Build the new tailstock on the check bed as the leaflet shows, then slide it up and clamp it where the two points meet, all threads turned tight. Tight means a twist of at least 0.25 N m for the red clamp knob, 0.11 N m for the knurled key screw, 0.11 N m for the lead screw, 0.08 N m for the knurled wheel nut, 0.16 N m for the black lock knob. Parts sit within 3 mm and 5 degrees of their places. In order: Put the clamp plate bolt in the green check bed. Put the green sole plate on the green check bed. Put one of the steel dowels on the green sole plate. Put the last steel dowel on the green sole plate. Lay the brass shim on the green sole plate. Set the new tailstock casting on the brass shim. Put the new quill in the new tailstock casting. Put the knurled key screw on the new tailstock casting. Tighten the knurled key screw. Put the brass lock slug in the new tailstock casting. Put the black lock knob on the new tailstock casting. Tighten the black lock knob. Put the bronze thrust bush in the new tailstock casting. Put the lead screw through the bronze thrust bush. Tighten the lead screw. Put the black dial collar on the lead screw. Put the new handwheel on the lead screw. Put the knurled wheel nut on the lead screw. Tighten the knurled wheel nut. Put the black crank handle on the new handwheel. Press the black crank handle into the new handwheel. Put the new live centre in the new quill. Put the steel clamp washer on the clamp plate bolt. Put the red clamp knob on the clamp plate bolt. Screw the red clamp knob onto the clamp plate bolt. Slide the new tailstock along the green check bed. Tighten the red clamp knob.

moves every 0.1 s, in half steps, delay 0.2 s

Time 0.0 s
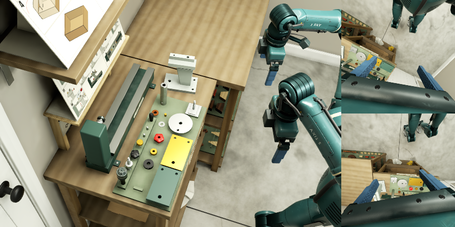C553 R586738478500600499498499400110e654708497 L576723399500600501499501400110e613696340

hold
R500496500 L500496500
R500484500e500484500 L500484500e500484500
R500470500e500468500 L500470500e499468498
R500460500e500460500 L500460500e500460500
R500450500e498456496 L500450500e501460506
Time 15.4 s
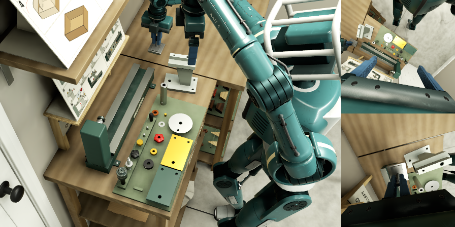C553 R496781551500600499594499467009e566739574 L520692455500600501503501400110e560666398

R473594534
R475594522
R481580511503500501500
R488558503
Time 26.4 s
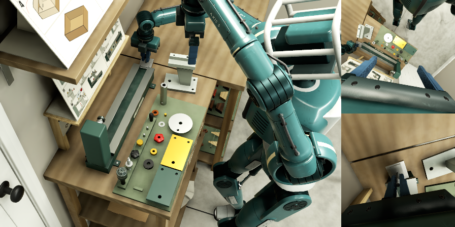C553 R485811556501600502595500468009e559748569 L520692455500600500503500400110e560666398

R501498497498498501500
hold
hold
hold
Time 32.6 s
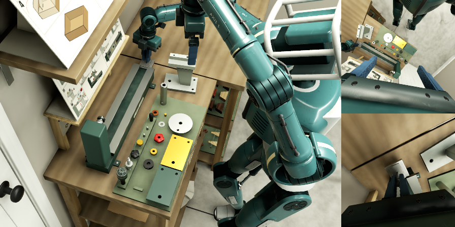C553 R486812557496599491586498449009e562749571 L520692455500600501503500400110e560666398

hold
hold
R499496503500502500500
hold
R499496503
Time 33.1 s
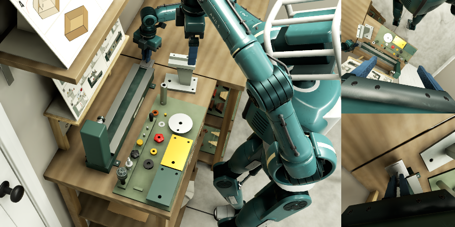C553 R486812557496599490585498448009e563749571 L520692455500600501503501400110e560666398

hold
hold
hold
hold
R499494498
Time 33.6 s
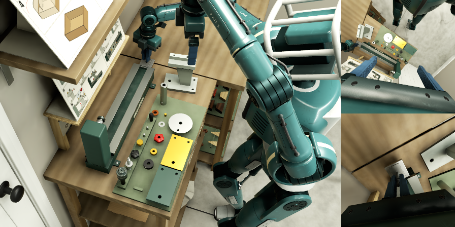C553 R486812557496599491585498447009e563749571 L520692455500600500503500400110e560666398

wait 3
R501494497
R499496494
R498496490
R497496488500500500500
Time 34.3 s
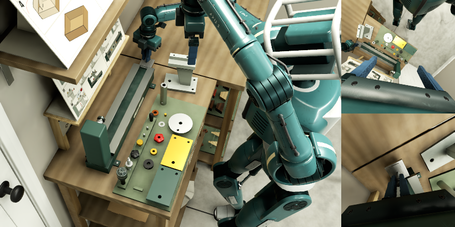C553 R486812557496600491585499447009e563749571 L520692455500600500503500400110e560666398

R497496488
R497496488
R498496490
hold
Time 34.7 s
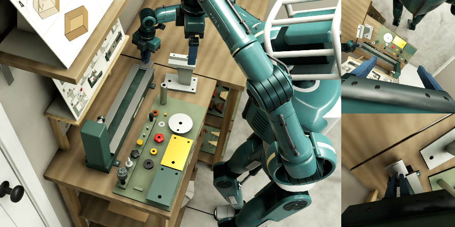C553 R485812555496600491585499447009e562749570 L520692455500600500503500400110e560666398

hold
hold
R494496481
R486496460
R479496439
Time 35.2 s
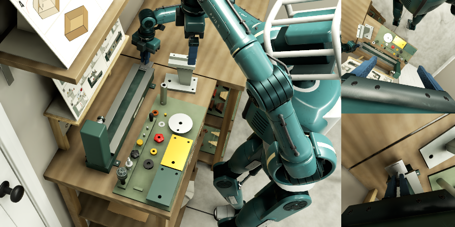C553 R485812554496600491585499447009e561749570 L520692455500600500503500400110e560666398

R478494431
R476494421
R475494426
R476494427
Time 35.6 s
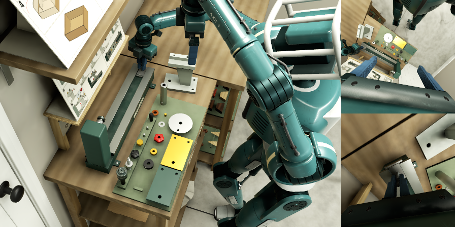C553 R481812542495599491585499447009e556752567 L520692455500600500503500400110e560666398

R476492427
R477492429e461504467
R475492426e459502463
R476492427e461504461
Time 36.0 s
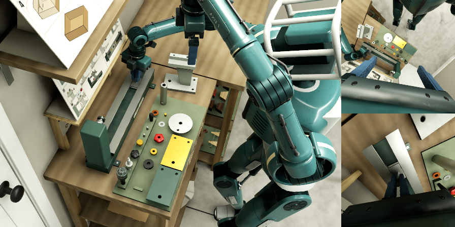C553 R475812526495599491585499447009e548755560 L520692455500600500503500400110e560666398

R475492430500498500500e462504458
R479492444e468502464
R486492458e477502473
R491492480e490500487
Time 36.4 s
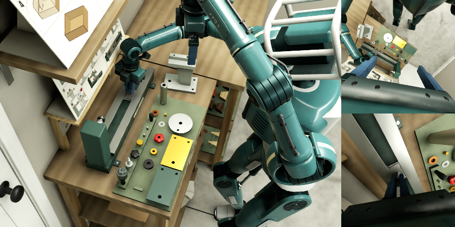C553 R470812511496600491585499447009e539756551 L520692455500600500503500400110e560666398

R498492495500500500500e496498495
Re498496501
hold
hold
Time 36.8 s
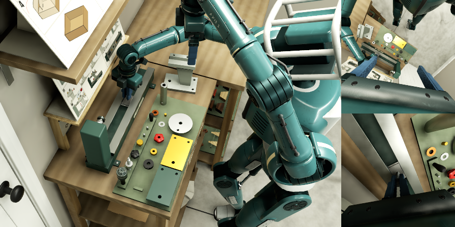C553 R468812505496599491585499448009e536756548 L520692455500600500503500400110e560666398

R498496501500500500518
hold
hold
hold
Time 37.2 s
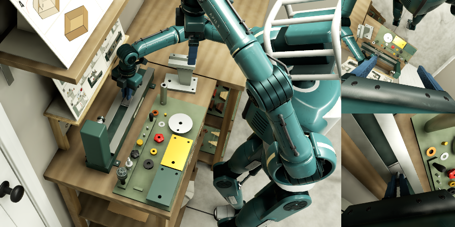C553 R468812505495599491585499447012e536756548 L520692455500600500503500400110e560666398

R503506503
R508502514
R517498523500498500540
R542494521500498500540
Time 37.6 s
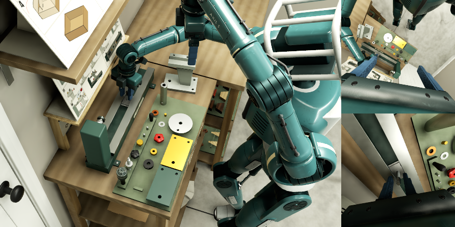C553 R468811505496599491585499447027e536756548 L520692455500600501503500400110e560666398

R568492509502498499540
R581490481502496499540
R585488451503494497540
R571492424503492497540
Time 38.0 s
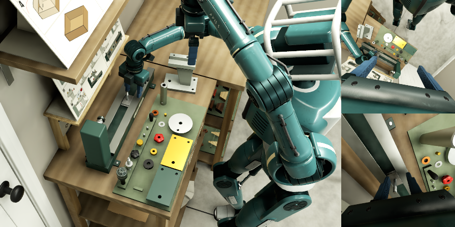C553 R477810509496600491586499449048e542756555 L520692455500600501503501400110e560666398

R552496406504492498536
R535500397504494498500e457508453
R522502394503494497500e452512441
R515504392501494497500e449518426
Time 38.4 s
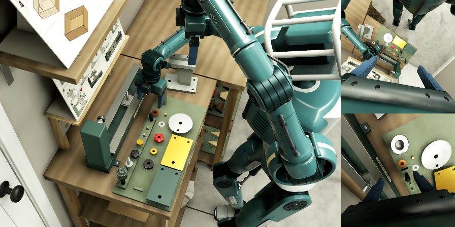C553 R492808493497600493588500453084e543758555 L520692455500600501503501400110e560666398

R511506392502494499500e452520418
R511508392502492499500e455514413
R513510391502492499500
R514510393502494499500
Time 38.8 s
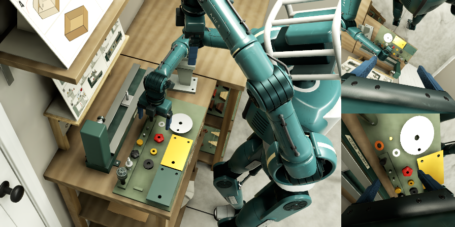C553 R496809470498600496590500457102e532761539 L520692455500600500503500400110e560666398

R516512394502494499500
R519514395502494499500
R521514394502494499500
R522514394502494499500
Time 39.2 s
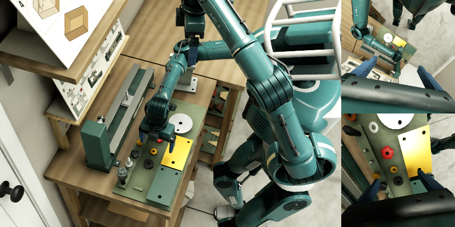C553 R500812446499600498593500462102e524763518 L520692455500600500503500400110e560666398

R520514399503494501500
R515512417
R508508439500498500500
R502504471
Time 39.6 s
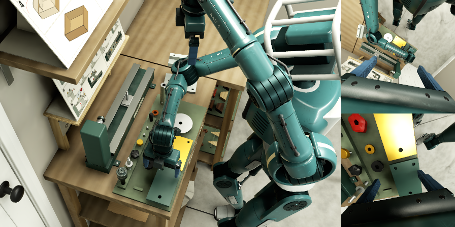C553 R504815422500600500594500466102e523764495 L520692455500600500503500400110e560666398

R500500491
hold
R500500500
hold
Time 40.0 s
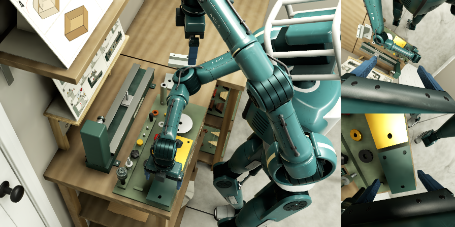C553 R505816414500600500594500467102e524764487 L520692455500600500503500400110e560666398

hold
R498502501
hold
hold
R501500502
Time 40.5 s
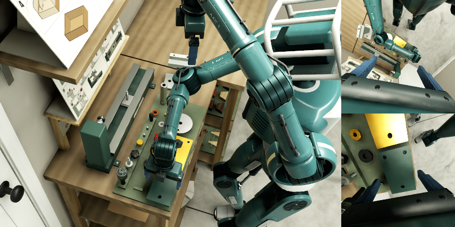C553 R505816414500600500594500467102e524764487 L520692455500600501503501400110e560666398

hold
R500500500
R502506499
R506516499500498500500
R506522499
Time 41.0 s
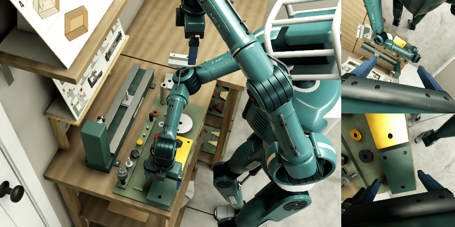C553 R505816415500600500594500467102e524764488 L520692455500600501503501400110e560666398

R504522498e501502497
R502520499502500499500
R500518500
R500516500
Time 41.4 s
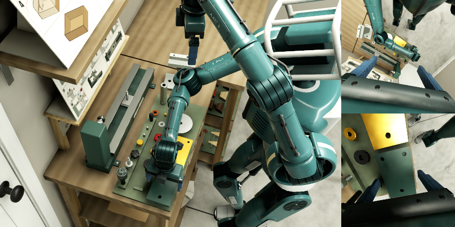C553 R506820414500600500595500468102e525766487 L520692455500600501503501400110e560666398

hold
hold
R500500500500500500460
R500500500500500500460
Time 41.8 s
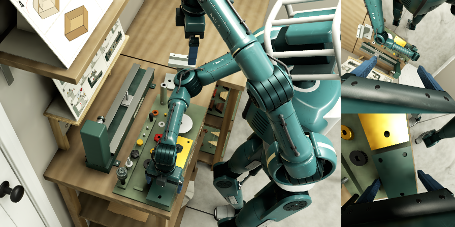C553 R506823414501600501595500468102e525766487 L520692455500600501503501400110e560666398

R500500500500500500460
R500500500500500500460
R500500500500500500490
R500500500500500500490
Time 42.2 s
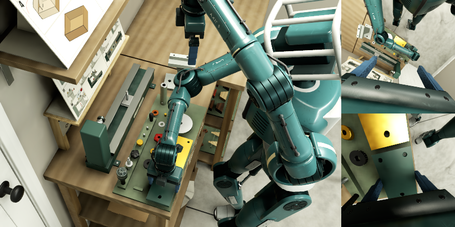C553 R506823414501600501595500468084e525766487 L520692455500600501503501400110e560666398

R500500500500500500490
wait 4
R500488500
R501474502
R499454503
R497442512499500503500
R489432540
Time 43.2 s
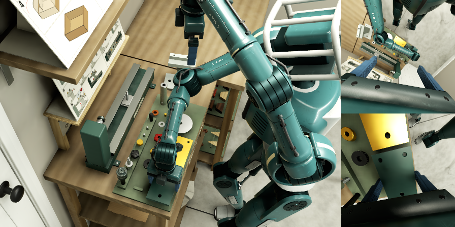C553 R506821415501600501595500468084e525766487 L520692455500600501503501400110e560666398

R479436571502500504500
R472450589502500504500
R473462596502500504500
R472470598
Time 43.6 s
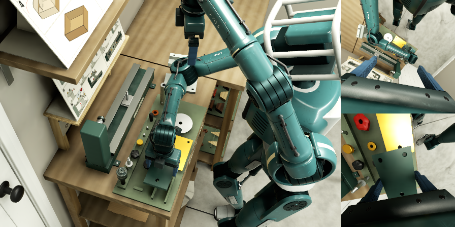C553 R503809426498600501595502468084e522762496 L520692455500600501503501400110e560666398

R471476596501500502500e505484585
R469480597502500504500e511484583
R469480597502500504500e516484580
R469482597e519482577
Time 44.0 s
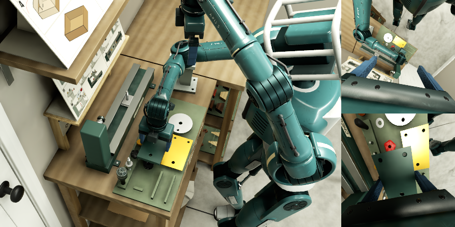C553 R496804447496600501595504468084e522759515 L520692455500600501503501400110e560666398

R469482597502500504500e524484573
R467482598e527484569
R468482595502500504500e529482564
R466482596e529478559
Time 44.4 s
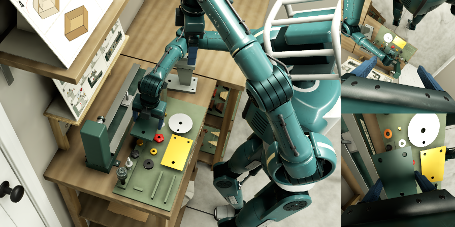C553 R489802469494600502595506469084e527756533 L520692455500600501503501400110e560666398

R468482595502500504500
R467482598
R466482596502500504500
R466486596502502505500
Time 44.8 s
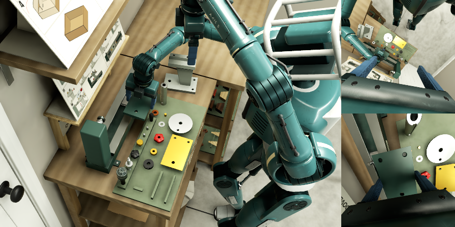C553 R482799491492600503595508469084e533752546 L520692455500600501503501400110e560666398

R469492593
R477496576
R485496555501500502500
R494494525
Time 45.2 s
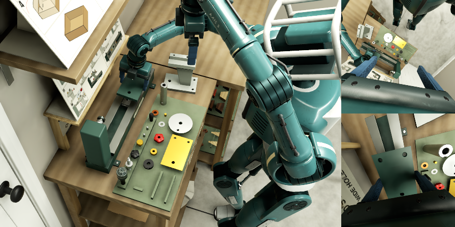C553 R474799512490599503594510468084e540750554 L520692455500600501503501400110e560666398

R501492506
hold
hold
hold
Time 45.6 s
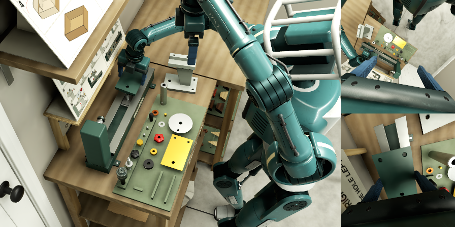C553 R473799517489599503594511469084e542750557 L520692455500600501503500400110e560666398

hold
hold
R501490497
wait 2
R502492499
hold
R502494499
R502500499
R502504499
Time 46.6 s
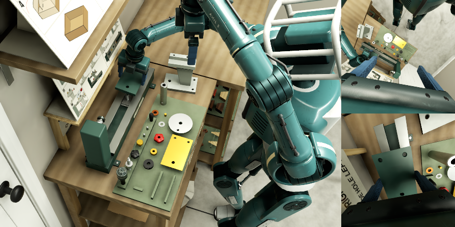C553 R473799517489599503594511469084e542750557 L520692455500600500503500400110e560666398

R502504499
R500502500
R500502500
R500502500500498500500
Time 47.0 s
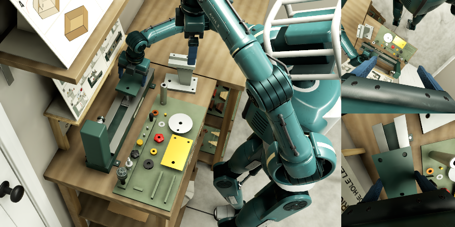C553 R473801517490599503594511469084e542750556 L520692455500600500503500400110e560666398

R502502499
R502504499
R502504499502500499500
R502504499501500497500
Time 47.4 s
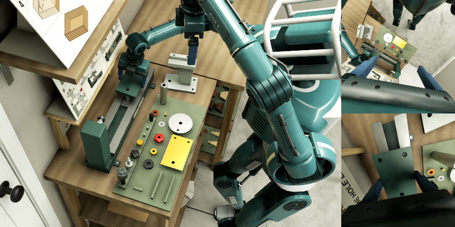C553 R473803517490599503595511469084e542751556 L520692455500600500503500400110e560666398

R502504499500500496500
R502502499498500496500
R502502499498500496500
R502504499498500496500
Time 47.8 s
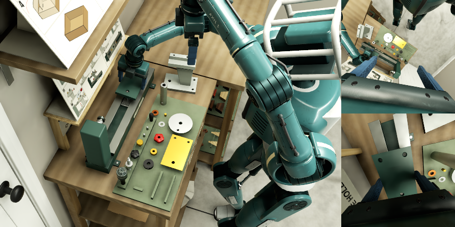C553 R473806517492600503595509469084e541752555 L520692455500600500503500400110e560666398

R501504497500498496500
R501502497500498496500
R502502499498500496500
R500502500
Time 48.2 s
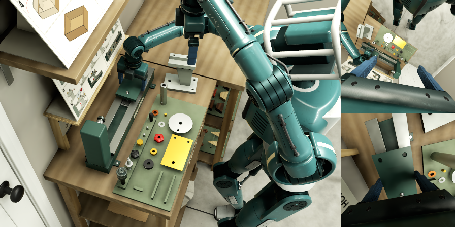C553 R473809517495600502595506469084e541753554 L520692455500600500503500400110e560666398

R500502500499500498500e497498497
R500502500e497496499
R502502499499500498500e497500497
R502504499e496504495
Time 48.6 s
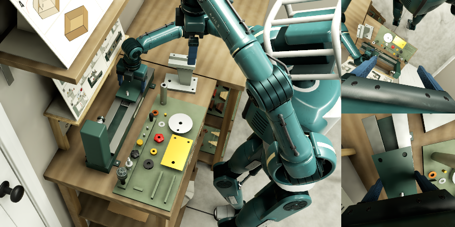C553 R473811517497600501595503469084e540754553 L520692455500600500503500400110e560666398

R500504500499500498500e496502495
R500504500501500497500e496500495
R502502499501500497500e496500495
R502500499499500498500e497500497
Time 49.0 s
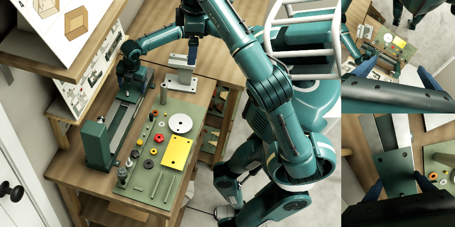C553 R473814517499600501595501469084e540755553 L520692455500600500503500400110e560666398

R502498499
R502498499
R502492499
hold
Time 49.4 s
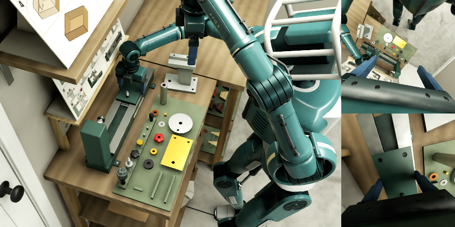C553 R473815517501600501595499469084e539755552 L520692455500600501503501400110e560666398

hold
hold
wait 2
R500500500498500501516
hold
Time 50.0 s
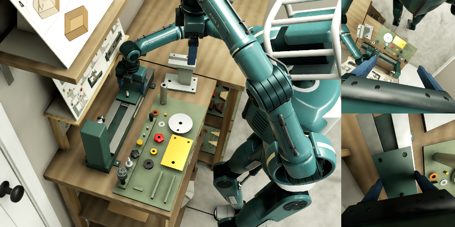C553 R473815517501600501595500469084e539755552 L520692455500600500503500400110e560666398

hold
R503502501
R503494501
R502480499
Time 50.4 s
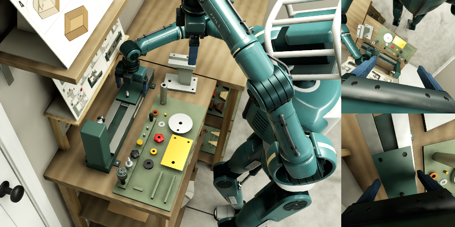C553 R473814517500600500595500469100e539755552 L520692455500600501503501400110e560666398

R502468499501502502460
R503462497501506502460
R505466491501510502460
R506476484499518503460
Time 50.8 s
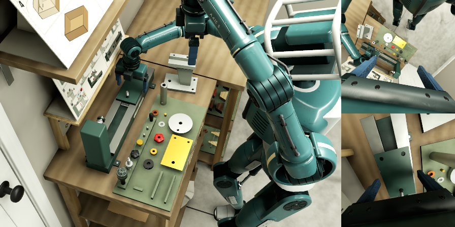C553 R473809517499600500595501468095e539753553 L520692455500600501503501400110e560666398

R511484480498522505460
R512490477498524505460
R512496477500522504463
R511498475500520504500
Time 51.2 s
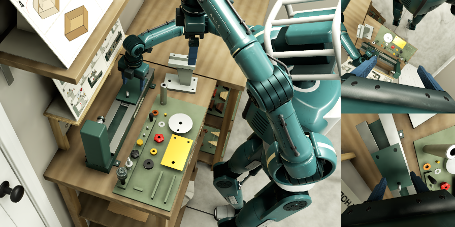C553 R475804513496600500589503455059e540752554 L520692455500600501503501400110e560666398

R509500476498520505500
R509500476497520503500
R511502475497518503500
R510504474497516503500
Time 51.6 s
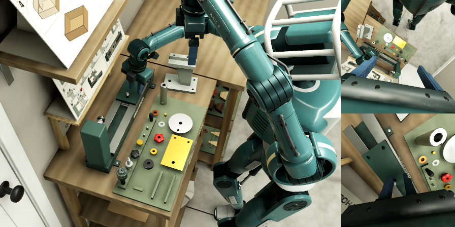C553 R477804508493600500580506441027e541753554 L520692455500600501503501400110e560666398

R512508464498522505500
R516512447497534508500
R520520427493546510500
R521528410490554511500e482528464
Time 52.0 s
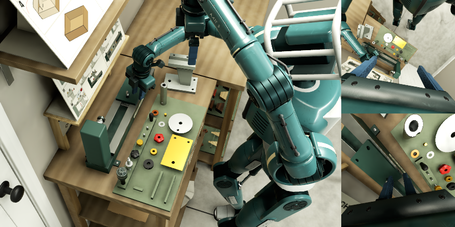C553 R480805500489599500569508428027e540755553 L520692455500600500503500400110e560666398

R519534400488560512500
R518536398486564513500
R515534410486558513500
R511526432488546512500
